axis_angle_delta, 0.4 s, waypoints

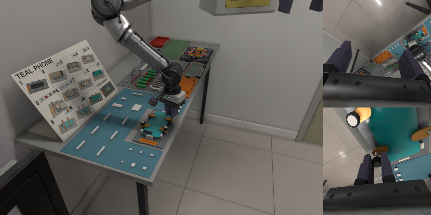R 273 -377 868, 0 0 -100, -77 -64 0, 17. L 444 -66 1290, 0 0 -100, 0 -100 0, 94. Base. Camera 1007 -599 1413, -80 20 -56, 24 97 0

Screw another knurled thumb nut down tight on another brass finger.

right position: 0.1 0.0 -0.8; rotation: 0.07 -0.02 1.00 0.6; gripper: 1.2
left position: 0.0 0.0 0.0; rotation: -0.65 0.73 -0.23 0.1
base: 0.0 0.0 0.0
